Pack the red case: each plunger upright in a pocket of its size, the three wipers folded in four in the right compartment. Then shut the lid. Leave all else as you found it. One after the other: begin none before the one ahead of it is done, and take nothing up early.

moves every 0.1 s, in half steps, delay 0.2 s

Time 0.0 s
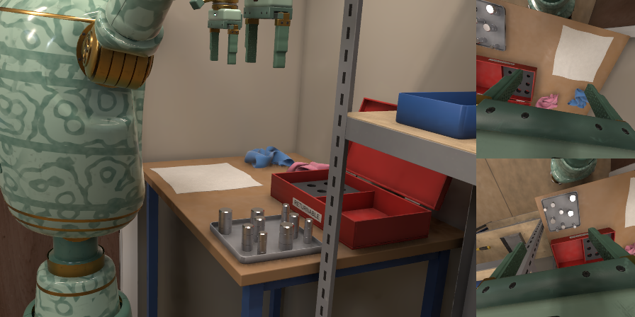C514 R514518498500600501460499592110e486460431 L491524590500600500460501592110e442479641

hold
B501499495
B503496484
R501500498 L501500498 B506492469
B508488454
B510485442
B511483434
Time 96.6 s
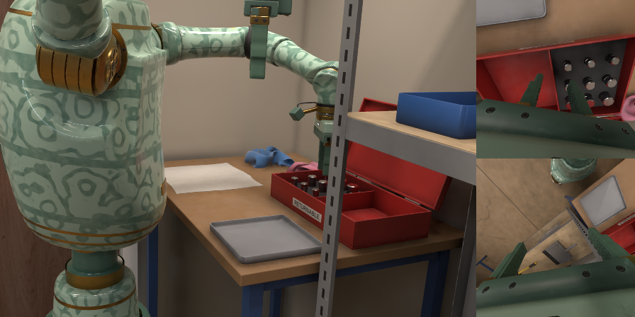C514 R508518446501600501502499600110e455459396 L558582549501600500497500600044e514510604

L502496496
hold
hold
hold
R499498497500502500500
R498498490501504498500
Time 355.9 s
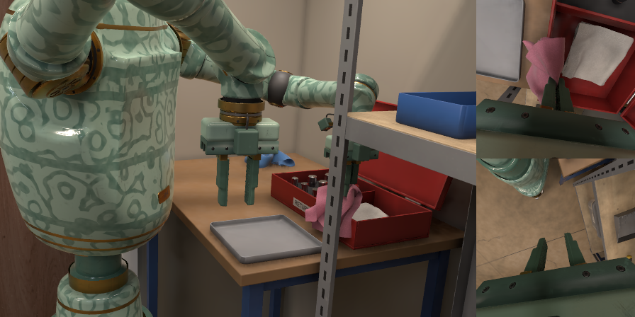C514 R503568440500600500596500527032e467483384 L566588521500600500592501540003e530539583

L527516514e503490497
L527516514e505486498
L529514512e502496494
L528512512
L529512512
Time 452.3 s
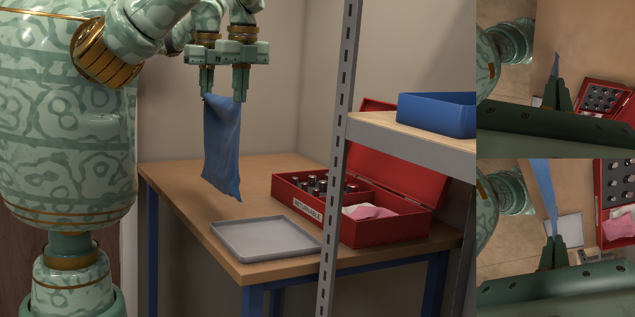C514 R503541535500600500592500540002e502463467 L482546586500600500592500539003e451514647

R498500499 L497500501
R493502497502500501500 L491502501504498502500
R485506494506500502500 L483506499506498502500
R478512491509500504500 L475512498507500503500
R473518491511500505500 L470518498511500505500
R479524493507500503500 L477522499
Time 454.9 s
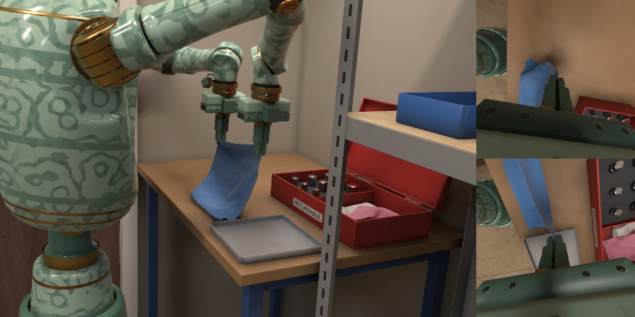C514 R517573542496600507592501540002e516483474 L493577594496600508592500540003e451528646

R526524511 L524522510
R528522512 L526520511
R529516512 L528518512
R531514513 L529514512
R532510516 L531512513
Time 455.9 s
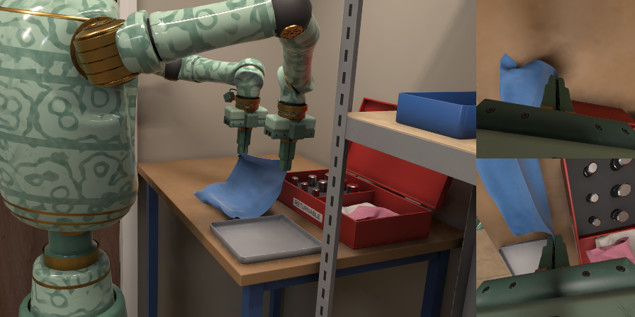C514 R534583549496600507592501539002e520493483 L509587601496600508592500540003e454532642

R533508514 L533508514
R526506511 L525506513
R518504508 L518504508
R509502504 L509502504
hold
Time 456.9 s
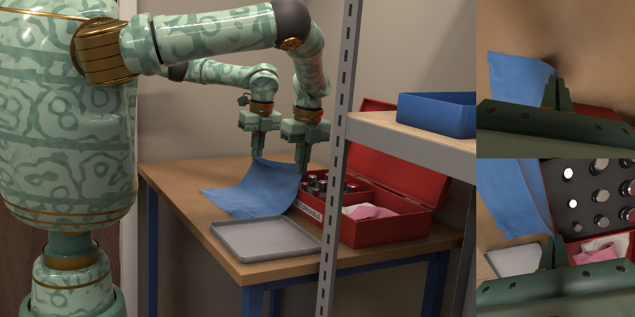C514 R543586553496600508592500539002e521499488 L518590605497600508592500540003e458532637

R493500497 L493498497
R485500494 L483498493
R479500489 L477500488
R473500486 L471500486
R471500488e501502472 L468502484
R471500488503500499500 L469502487
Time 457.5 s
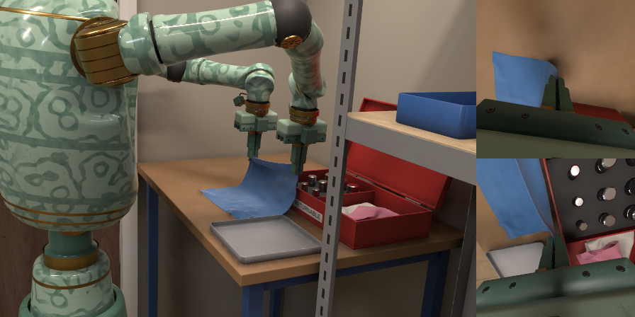C514 R540586552497600508592500539002e521498487 L515590604497600508592500540003e457532638

R469504485 L471504486
R469506485502500496500 L473504486
R471506488502500494500 L474504489
R469506487502500494500 L474506489
R469508487502500496500 L472506488
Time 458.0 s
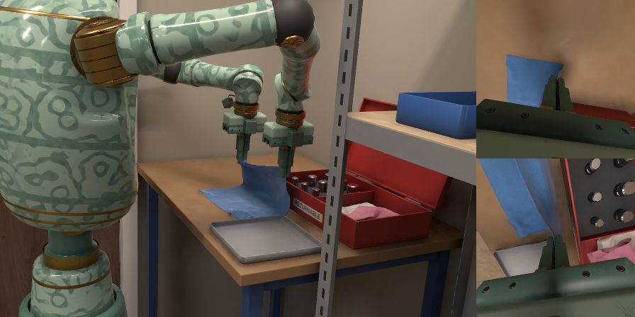C514 R532587548499600509592497539002e521497481 L507591600497600508592500540003e454534641

R469508485502500496500e500502485 L474506489
R471512486502500494500e501514481 L477510488e495500507
R472514488502500494500e503516484 L479512489e496498505
R474516489502502496500 L480512491
R474518489502500494500 L478514491
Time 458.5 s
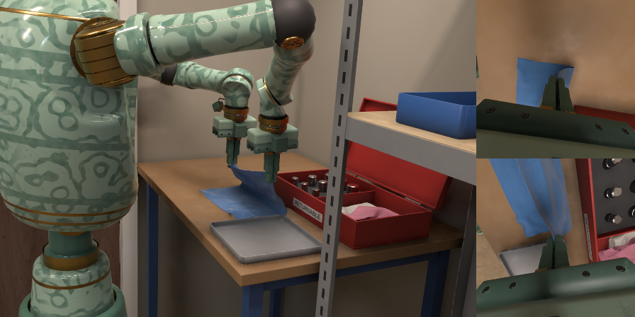C514 R524590544504599512592492539002e521498476 L500593597497600508592500540003e452536643

R474520489502500494500 L480516491
R474520489502500494500e502516494 L481516490
R477522488502500494500e504530486 L481516490
R479522489502500494500e503530493 L480518491
R480524491502502494500 L482522492
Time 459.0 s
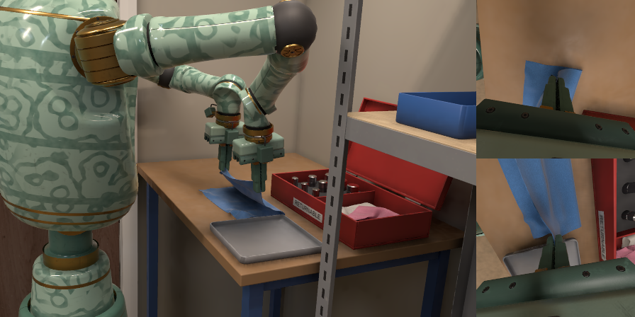C514 R517595541509599513591487539002e522501474 L495598594497600508592500540003e450538644

R481528494502500494500 L483522493
R483526493502500494500 L485520494
R483528493502500496500 L483524493
R485530494502500496500 L483526493
R487530495502500496500 L487526495
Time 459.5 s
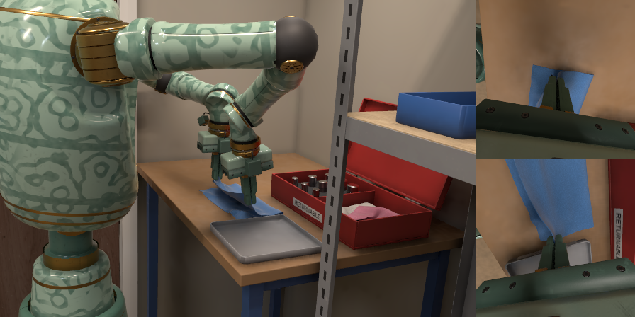C514 R512603539513598515591482538002e523507473 L491604592497600508592500540003e448542644

R489524495502500496500 L491522496
R493516497 L493516497e500500500
R496508498
hold
hold
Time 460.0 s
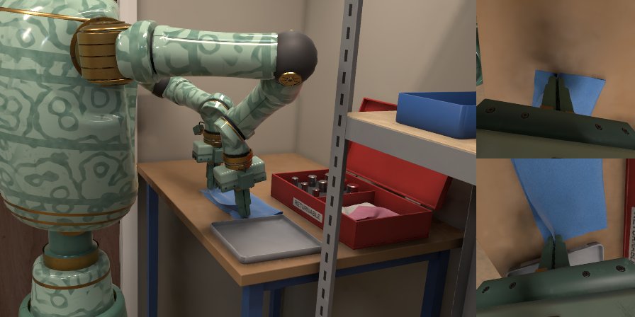C514 R510609538516597516590479537002e523513475 L488610591496600508592500540003e447545643

hold
R494496498500500500514 L493500497500502500517
R489494495500500500526 L485500494500500500535
R488492493 L480500491
R490494493 L482498492
R491494496 L489498495
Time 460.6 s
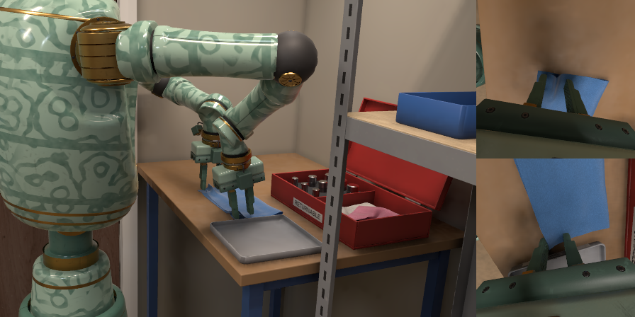C514 R509609538515597516590479537028e523513475 L486610591496600508592500540038e446545644

R493492497 L494498498
R489486495 L496494498
R483478493 L494484498
R483472493 L496474498
R484466496 L498468499
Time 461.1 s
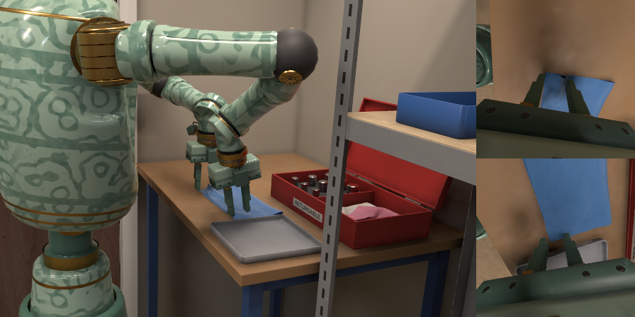C514 R506607536515597516590480537028e523512473 L484609590497600508592500540038e446545644

R491462496 L500462500
R496464498 L500460500
R500478500 L500472500
R500492500
hold
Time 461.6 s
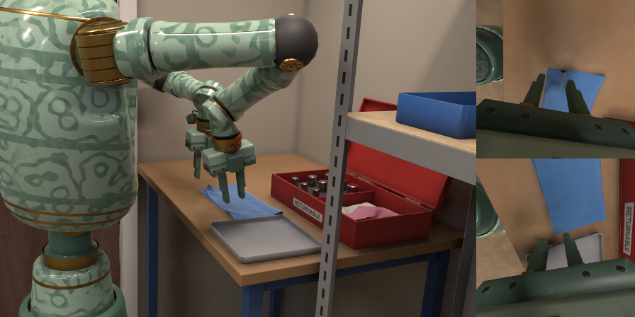C514 R503598535516597516590479537028e522506471 L483600589497600508592500540038e447540646

hold
R499494497497498501500 L503496497500508500532
R498488495497496503500 L509492493498518499500
R499480491494494504500e496476494 L515488491496526498500
R500476489492492508500e494468493 L516488487496532500500
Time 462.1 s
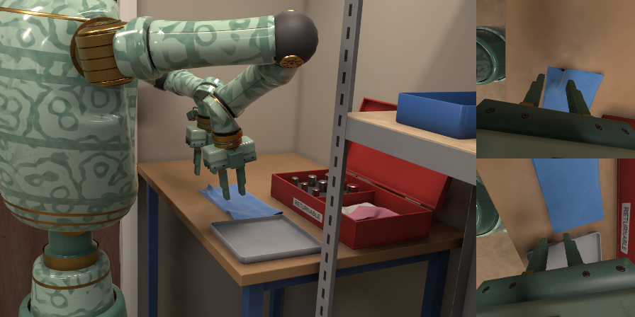C514 R503596535515598515590480538028e522505471 L484599589497600508593500538052e448539645

R502472490491492507500 L519486486496536500500
R501474487491492507500 L521486487496536500500
R503472488491490507500 L521484487494536498500
R503472488491490507500 L519486486494536498500
R501472487490492509500 L518486488496534500500
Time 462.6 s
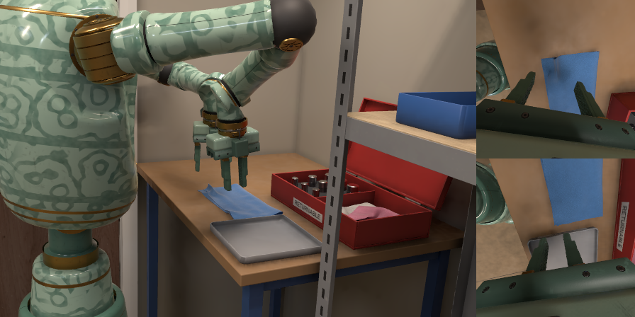C514 R503590532509599509588488545028e521497469 L489596586499600505600501509070e451535644

R500472489491492507500 L518486488496534500500
R503474488493490506500 L521488487496536498500
R501476487493488506500 L520490484496536498500
R501476487497488503500 L520494484498536499500
R500478489497486501500 L520498484500534500500
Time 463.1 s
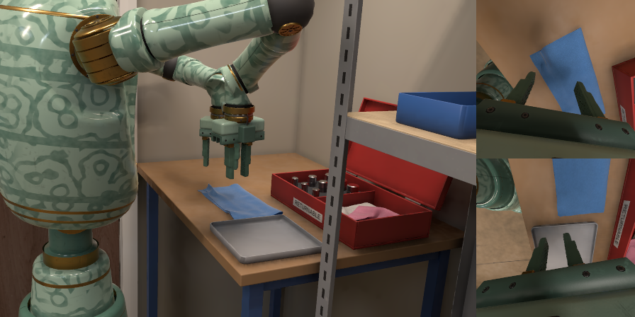C514 R504582529502600502584497554028e519491467 L494592583500600501597500475070e454531641

R500478489500484500500 L520502484500534500500
R502478490500484500500 L520502484500536500500
R503478488500484500500 L520500484500536500500
R503478488500484500500 L520500484500536500500
R502478490500486500500 L520502484500536500500
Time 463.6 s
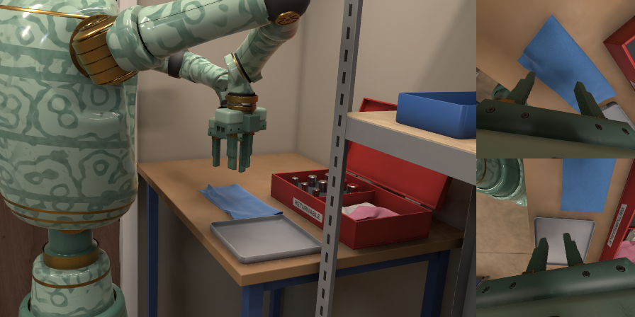C514 R505576526500600500576499565028e517487463 L500592578500600500583500444070e458528637

R502478490500484500500 L520500483498536499500
R502478490500484500500 L520500484499534497500
R502480490500486500500 L519500486501534498500
R501482492500488500500 L516502487500528500500
R500488494498492499500 L511500489500520500500
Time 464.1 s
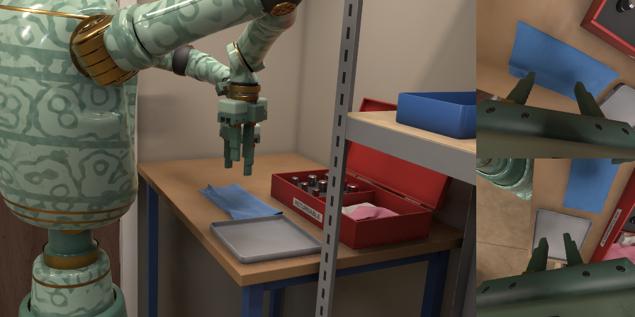C514 R506570523500600501565499576028e514484458 L505592574500600500559500419070e463526631

R500494496498496499500
R498498499499498502500
L500500500500500500500
R500498500
hold
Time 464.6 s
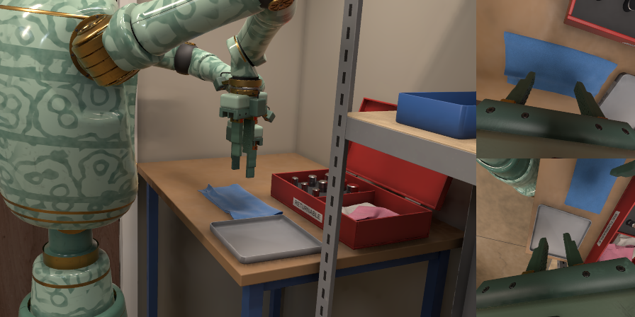C514 R506568522500600500560500580028e513482456 L508592572500600500546500411070e465525628

hold
L496506498498502499500
L495516496
L495526491500502500500
L494532489500504500500
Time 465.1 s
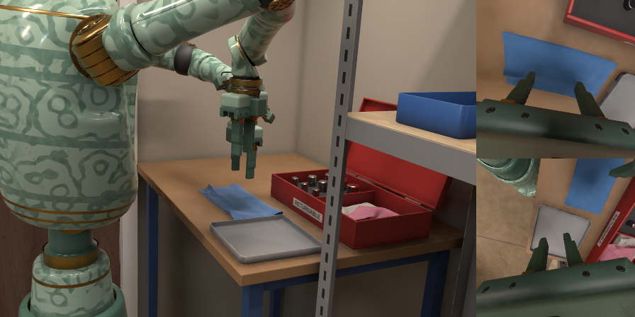C514 R506568522500600500560500580028e513482456 L508594572500600499545499411070e465526628

L491536490
L493536491500502500500
L494536493500502500500
L495536496
L496530498
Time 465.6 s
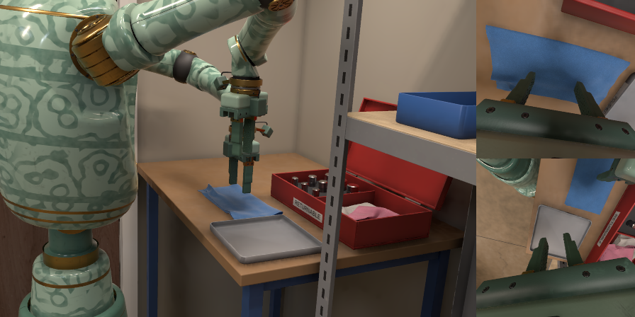C514 R506568522500600500560500580028e513482456 L507603569500600499543500410070e465531626

L498522499
L500510500
L500502500
hold
hold
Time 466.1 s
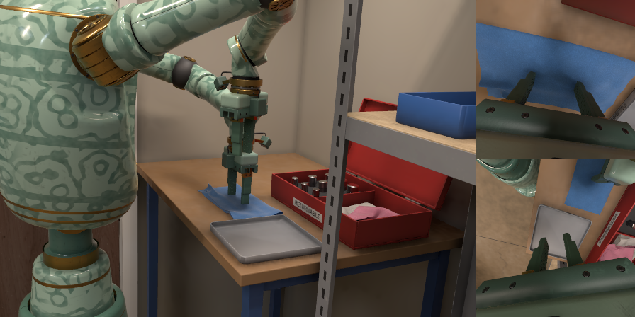C514 R506568522500600500560500580028e513482456 L506609569500600499542499409070e464535624

L500502500
L500506500
L498508499
L498508499
L498508499
L500508500
L500508500
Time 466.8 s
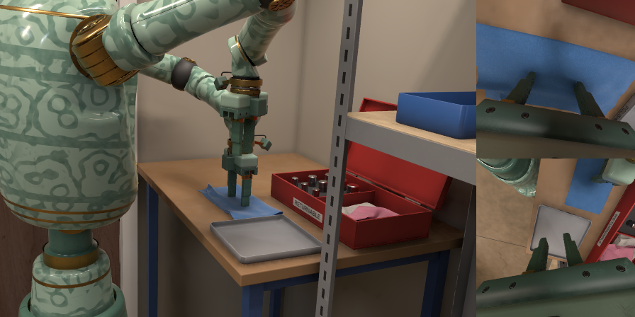C514 R506568522500600500560500580028e513482456 L506611569500600499543499409070e464536624

hold
hold
hold
L499508502500500500490
L499508502500500500490
L498508499500500500490
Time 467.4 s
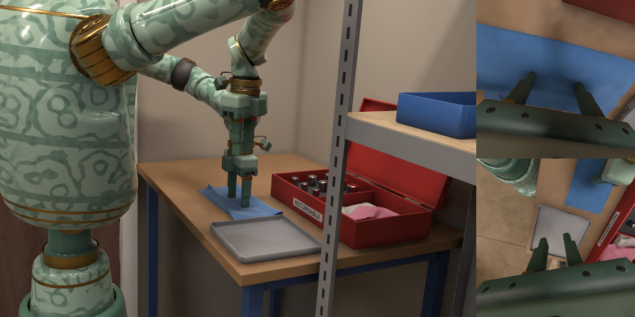C514 R506568522500600500560500580028e513482456 L506611569500600500543500410070e464537624

L498508499500500500490
L497508501500500500490
L497508501500500500490
L497508501500500500490
L499508502500500500490
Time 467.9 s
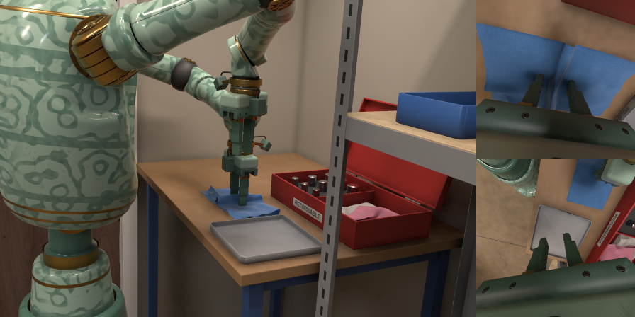C514 R506568522500600500560500580028e513482456 L506611569500600500543500410041e464537624

L499510502500500500490
R500500500 L497508501500500500490
L497508501500500500490
L498508499499500502490
L500510500499500502493
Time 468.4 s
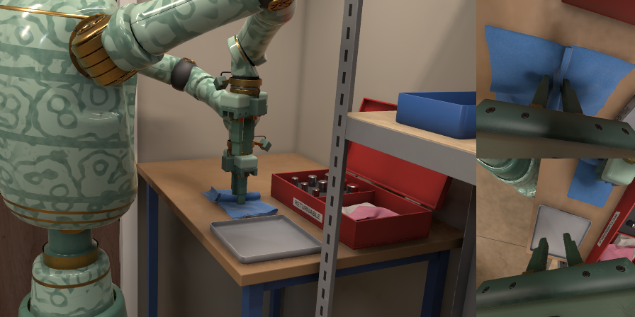C514 R506568522500600500560500580028e513482456 L506611569501600500543500410022e464537624

L500508500500500500493
hold
hold
hold
hold
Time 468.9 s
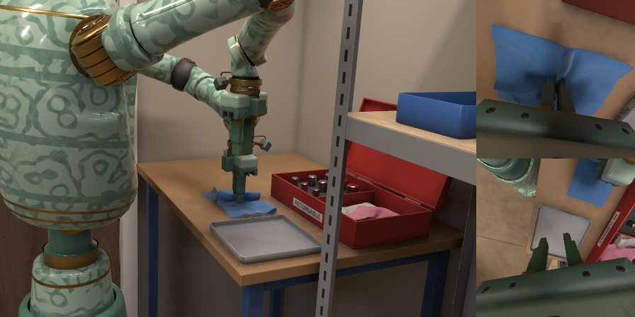C514 R506568522500600500560500580028e513482456 L506611569500600500543500410006e464537624

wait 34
L500500500
L499498502
L499492502
L497482501
L498476499
L500476500
L500478500
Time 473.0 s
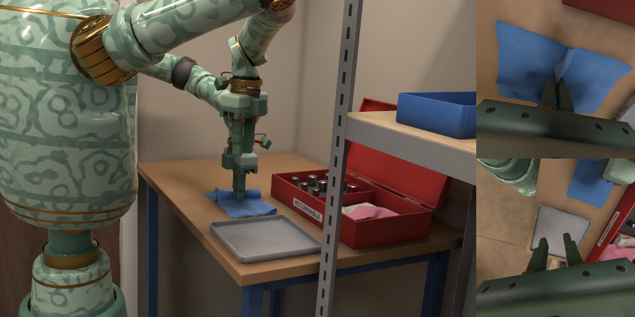C514 R506568522500600500560500580028e513482456 L506609569500600500543500410004e464535625

L498478499
L500476500
L500476500501500503500
L498482499
L498488499
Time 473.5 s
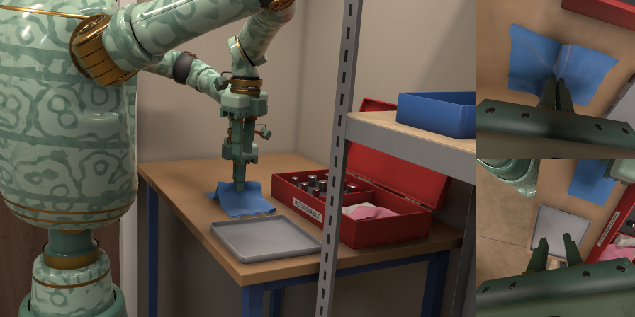C514 R506568522500600500560500580028e513482456 L506603569501600500543499410004e465532626

L499492502
hold
hold
hold
hold
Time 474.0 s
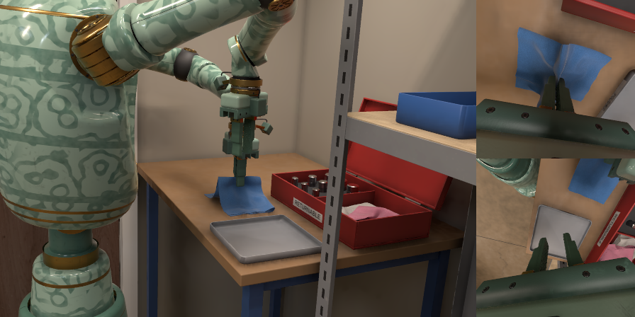C514 R506568522500600500560500580028e513482456 L506600569499600500543500410004e465530626

L500490500
L500478500
L498466499
L499458497499500497500
L500454500
L500454500
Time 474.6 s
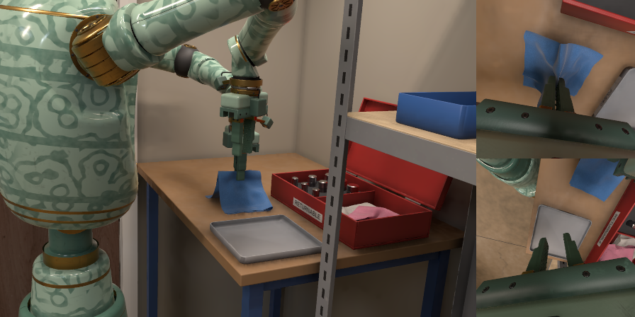C514 R506568522500600500560500580028e513482456 L506595569500600500543500410004e465527626

L503454499
L503456497500498500500
L508456497500492500500
L515458495502484501500
L518460493500478500500
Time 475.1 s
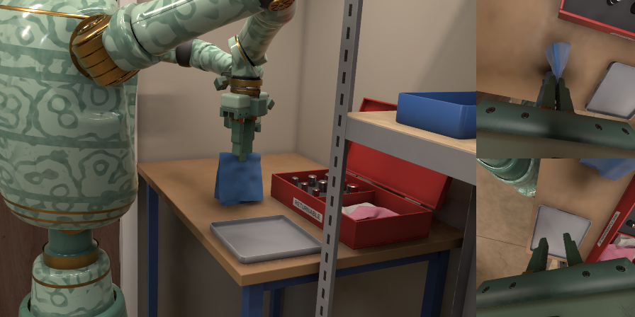C514 R506568522500600500560500580028e513482456 L507582569501600500544499410004e466520628

L519460491500478500500
L518464493500478500500
L522468494500478500500
L524478495500474500500
L526488494500472500500
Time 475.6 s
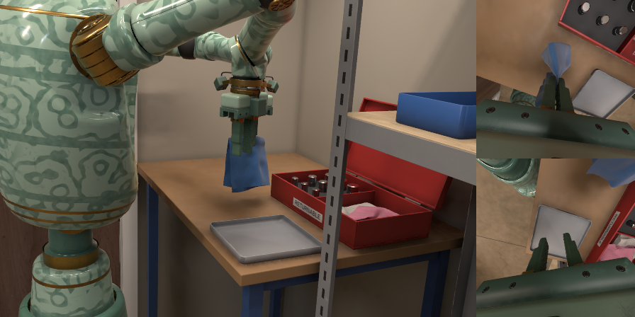C514 R506568522500600500560500580028e513482456 L512572567501600500561499420004e467514624

L526492494500472500500
L526494496500470500500
L528494496501470498500
L528494496501472498500
L528494496501472498500
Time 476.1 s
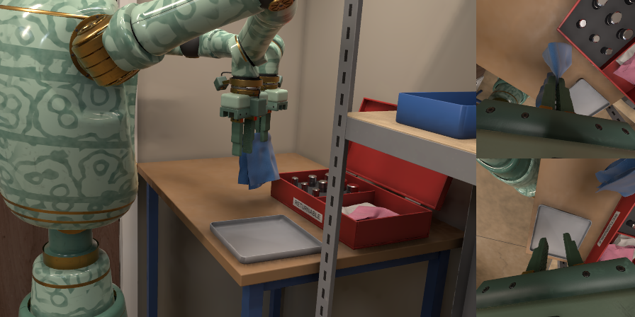C514 R506568522500600500560500580028e513482456 L519569566500600500580500439004e470513619

L526496496500472500500
L521496496500476500500
L513496499501484498500
L507498499501492498500
hold
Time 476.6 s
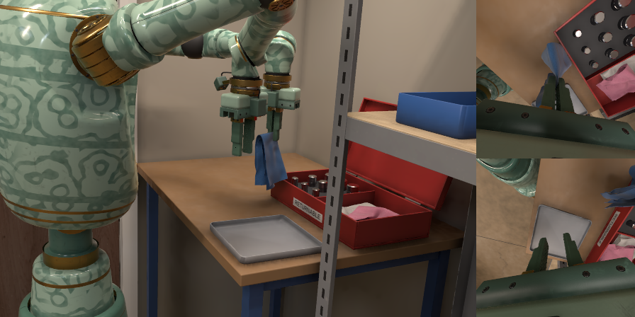C514 R506568522500600500560500580028e513482456 L526568565500600500592500461004e472513613

hold
hold
hold
hold
L499498502
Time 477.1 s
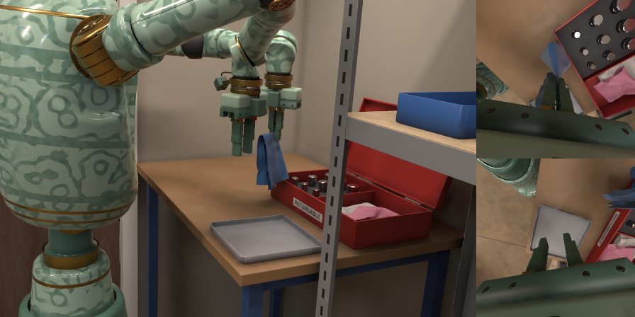C514 R506568522500600500560500580028e513482456 L527568565501600500593499462004e472513612

L498498504500498500500 B500500499
L496498505 B501499498
L492498508500498500500 B501499496
L493500510 B501499495
L492500514500498500500 B501498493
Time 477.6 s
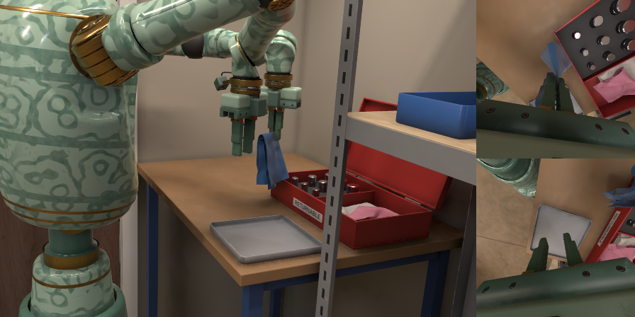C514 R506568521500600500560500580028e513482456 L527568565501600500593499463004e472513612

L489498517500496500500 B502498492
L489498517500496500500 B502497491
L489500521499496502500 B502497489
L485500524499494502500 B503497488
L482498527500494500500 B503496487
